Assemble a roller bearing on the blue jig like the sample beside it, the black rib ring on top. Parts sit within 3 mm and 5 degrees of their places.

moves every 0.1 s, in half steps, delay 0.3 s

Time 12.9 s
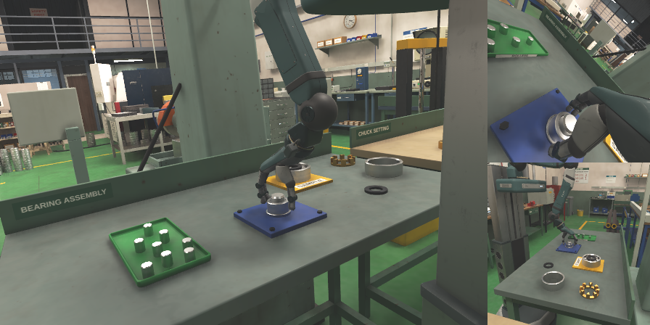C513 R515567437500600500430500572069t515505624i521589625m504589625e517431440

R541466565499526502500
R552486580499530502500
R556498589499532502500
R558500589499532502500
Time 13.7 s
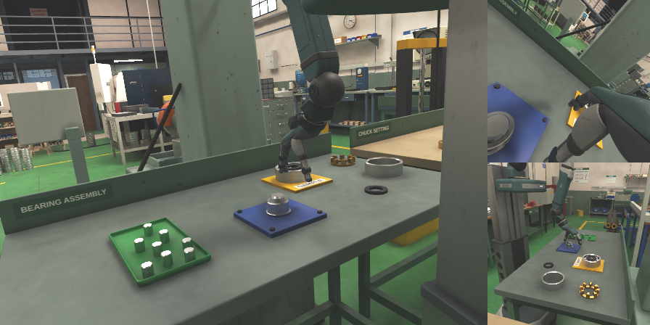C513 R532557464497600499461500592096t515488623i521604625m504606625e541418455

R560498590499524502500
R561500589502522501500
R561500589502520501500
R561500589499520502500
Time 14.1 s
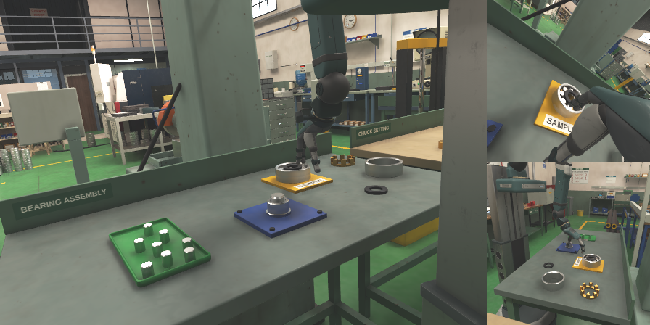C513 R544557484496600498480501598096t515488623i521604625m504606625e555416460

R559500588499520502500
R559500588501518503500
R559500588502516501500
R559500588502516501500
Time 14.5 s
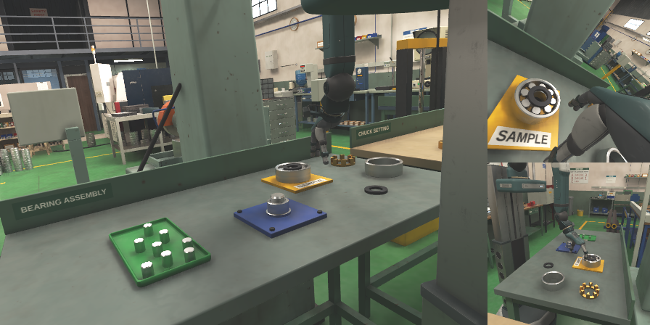C513 R556557504494600499496501600096t515488623i521604625m504606625e566417462

R559500588501516503500
R559498588501514503500
R559498588502514501500
R559500588502512501500
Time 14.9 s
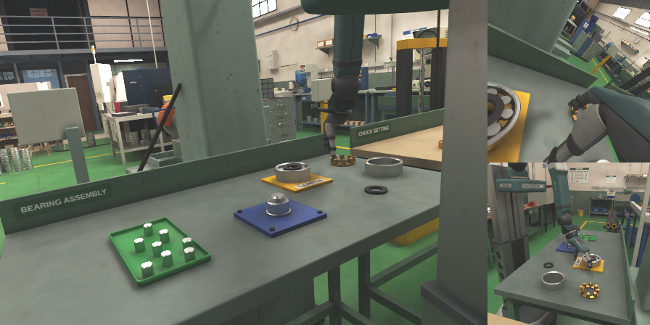C513 R569557523492600500508501600096t515488623i521604625m504606625e575422463

R552508580502510501500
R545518567502510501500
R529526544502506501500
R514528521
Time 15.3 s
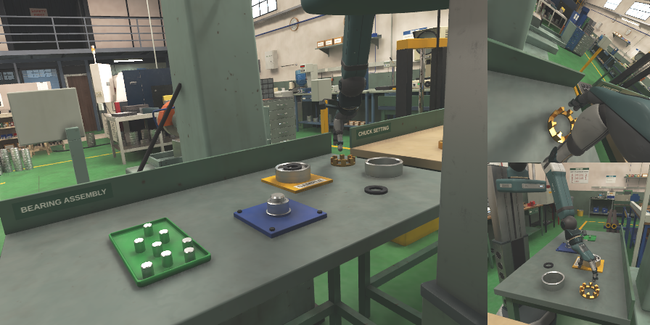C513 R579557540491600501517501599096t515488623i521604625m504606625e580429464

R505522507
R502514501502502501500
hold
hold
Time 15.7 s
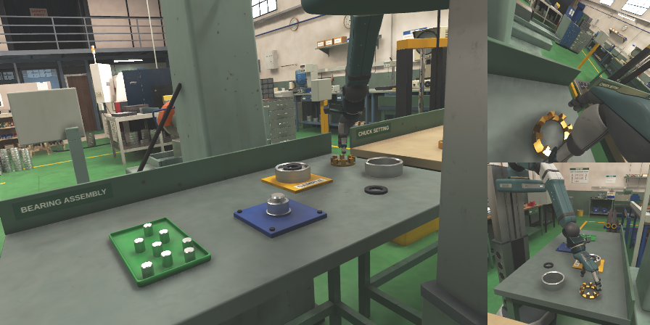C513 R585563549490600501520501598096t515488623i521604625m504606625e583442462

R500500500
hold
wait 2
Ri499502499m500487500
Ri497502499m500461491
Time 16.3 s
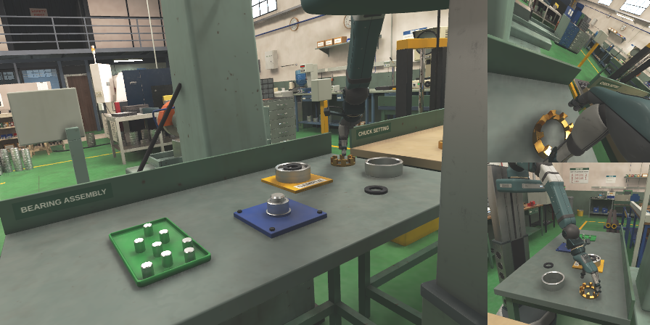C513 R585564549490599502521500598096t515488623i521604625m504606625e583445462

Ri495502499m502444468
Rm502455454
Ri497502499m503479461
hold
hold
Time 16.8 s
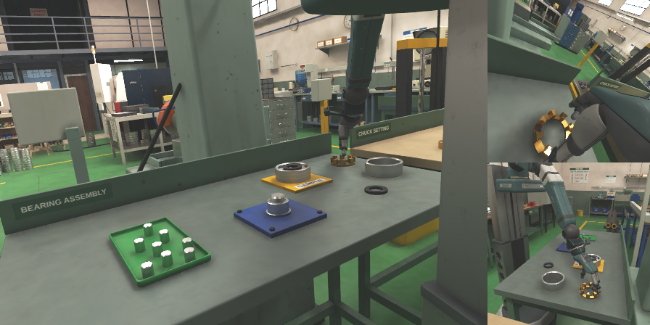C513 R585564549490599502521500598076t515488623i517604624m504555604e583445462

hold
R500508500501498498500t500505502i500499501
R500518500t500510503i500494502m500500499
R500526500t500503501i500497501m499500500
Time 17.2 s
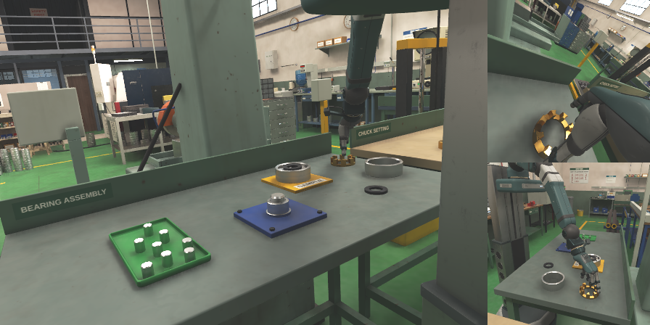C513 R585564549490599502521500598071t515488623i515605624m506544575e583445462

R500530500
R501524498
R501516498
Rm501500500
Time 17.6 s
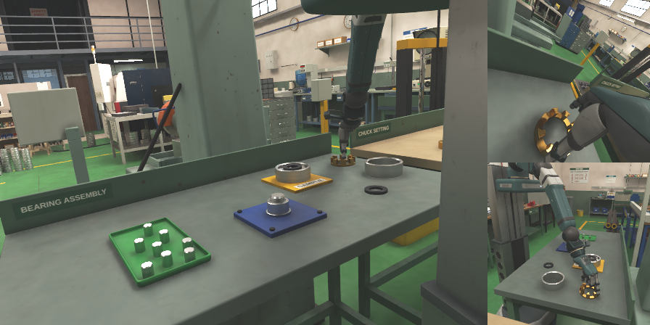C513 R585568549491600502520500598064t515494625i515601625m506543574e583451461

hold
Rt500504500i500497500
hold
Rt500504500
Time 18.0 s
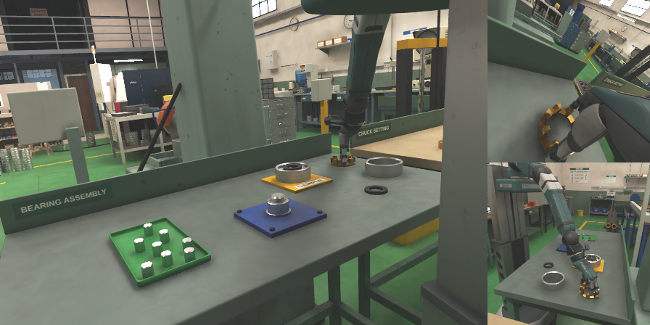C513 R585571549491600502520500598065t515492624i515601625m506543574e583454460

Rt500501500i500504499
Rt500510502i500496501m500500498
Rt500519502i500486502m500500497
Rt501525501i501478502m500500497
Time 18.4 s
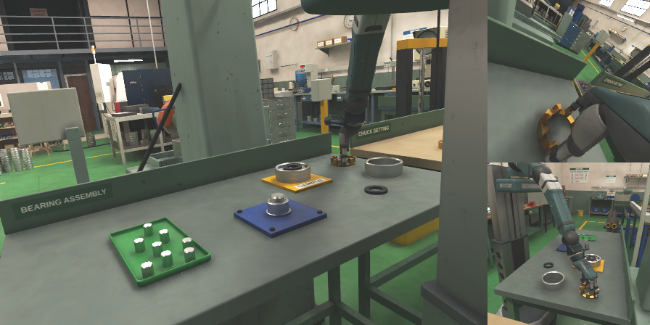C513 R585571549491600502520500598060t515495624i515597626m507544574e583454460

Rt501523501m500500497
Rt501523501i501479502m500500497
Rm500500497
Rm500500497
Rm500500497
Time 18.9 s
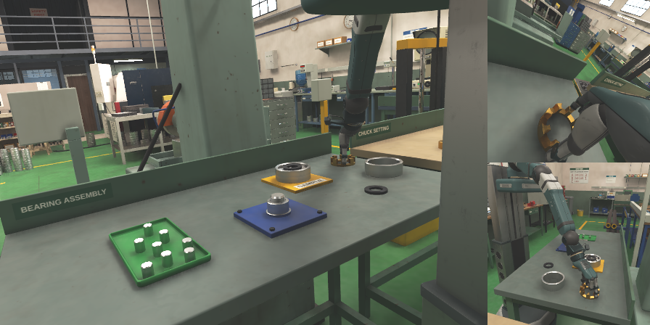C513 R585571549491600502520500598055t516499625i516594627m507544570e583454460

R500498500
R500494500m500500497
R500480500
R498460499
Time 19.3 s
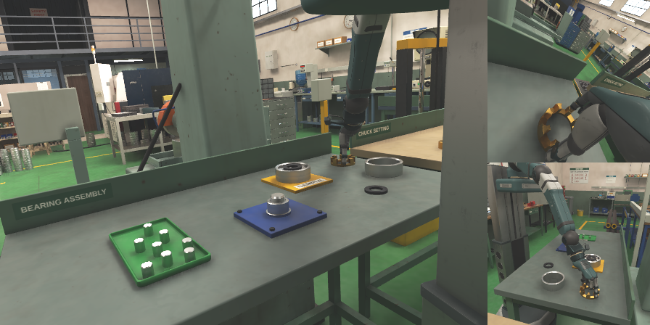C513 R585571549491600502520500598055t516499625i516595627m507544566e583453460

R496434496m500501498
R490418484500498500500
R471434454498494499500
R454464428498492499500
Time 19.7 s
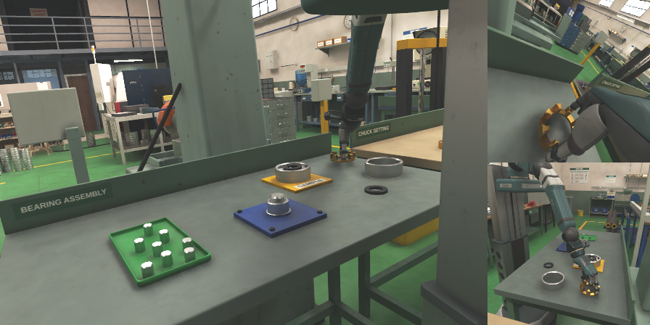C513 R585563548491600502520500598055t515499625i516595627m507544564e583443462

R445484414500492500500
R442494411500490500500
R440498410498488499500
R440500410497488501500
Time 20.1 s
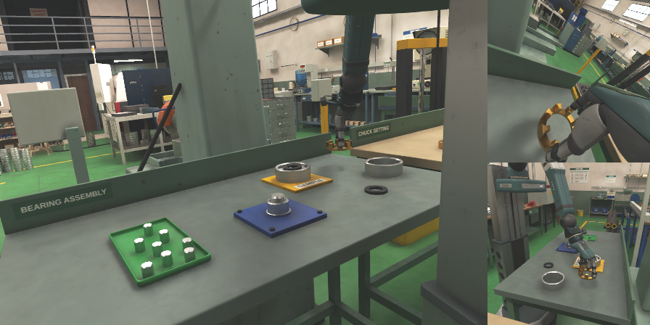C513 R578554537491600502516499599056t515499625i516595627m507545562e581427464

R440500410499488502500
R441500408499488502500
R440498410497486501500
R440500410498484499500
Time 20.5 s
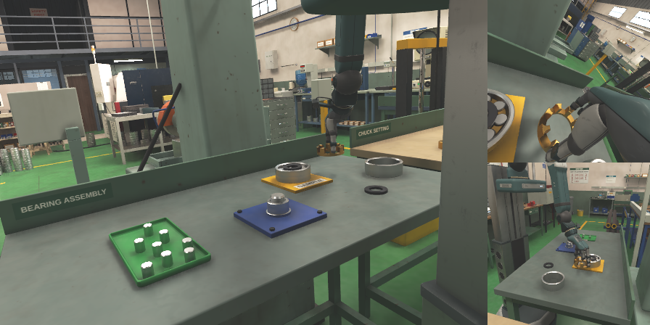C513 R564554514491600501506499600056t515499625i516595627m507545562e572417462

R440498410500484500500
R440498410500482500500
R440500410500482500500
R440500410499480502500
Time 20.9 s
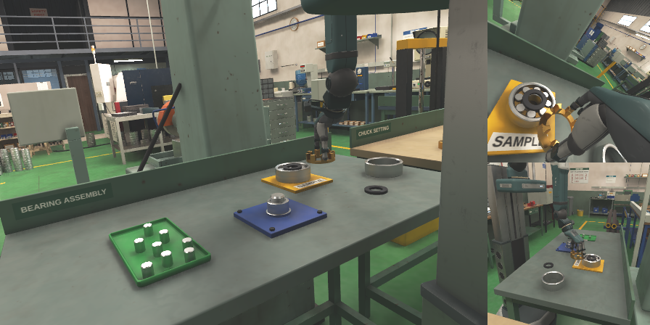C513 R551554494491600500495499600056t515499625i516595627m507545562e562414461

R438500409497478501500
R438498409498476499500
R439498407500476500500
R441498408499474502500
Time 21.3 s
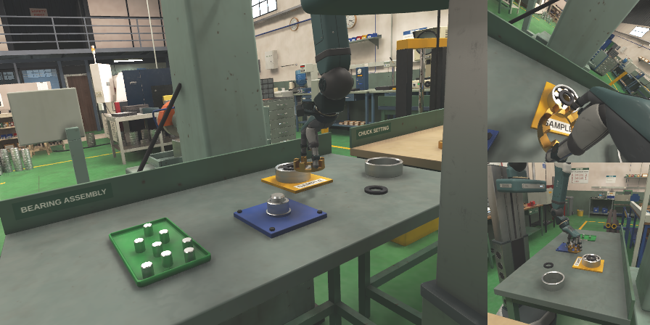C513 R539554474491600498479500598056t515499625i516595627m507545562e550414458

R440500410499472502500
R440500410500470500500
R445502414498472499500
R453506425497474501500
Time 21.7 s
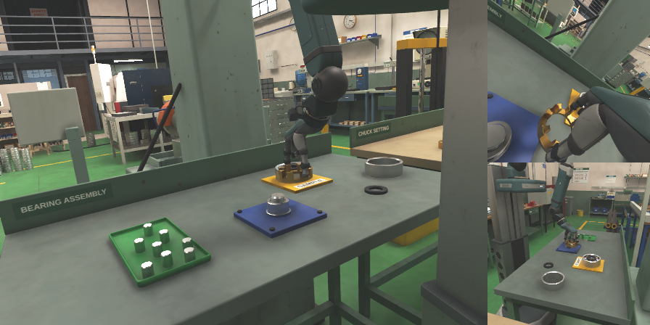C513 R527554455492600497460499592056t515499625i516595627m507545562e534416451

R467512450499482502500
R481518470499490502500
R488516487
R496510496
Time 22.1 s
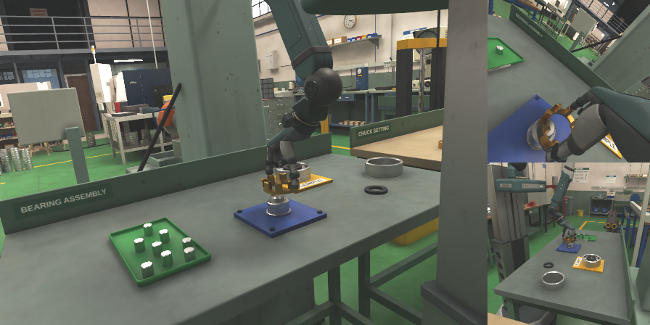C513 R517555439493600495444500583056t515499625i516595627m507545562e521420442

R499504497
hold
hold
R499506502
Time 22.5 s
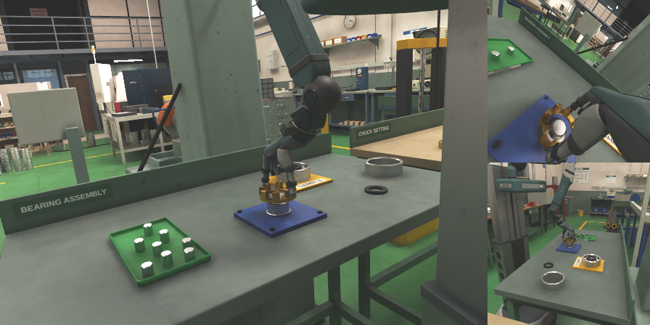C513 R516558437492600495442500582056t515499625i516595627m507545562e519423441

R499514502
R500522500
R500528500
R500530500
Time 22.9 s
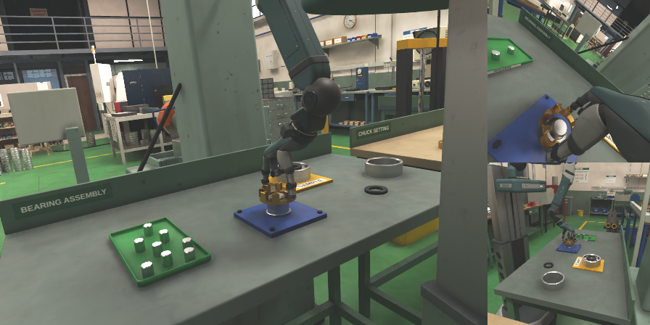C513 R516560438492600494442500582056t515499625i516595627m507545562e519425441

R500526500
R500518500
R500508500501498498500
R501502498502494496500t502523501i500479502
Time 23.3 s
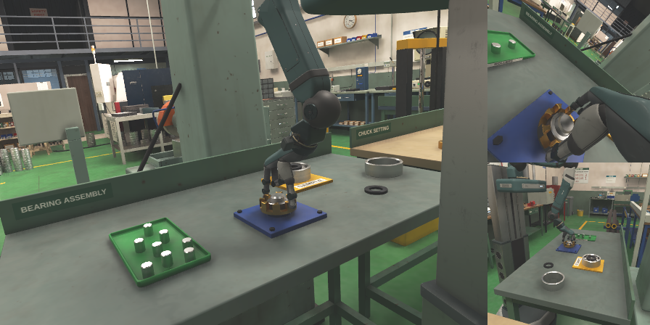C513 R515567438492600494442500582056t515499625i516595627m507545562e519432441

R501500498504490496500
R498498499505486494500
R498498499506484492500
R498498499506486492500
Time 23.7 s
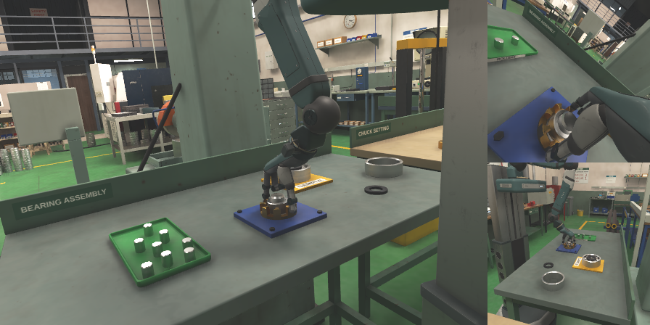C513 R516568438494600496439500579056t516499625i515595627m507545562e519433441

R501498498503490495500
R501498498
hold
R500500500500500500500
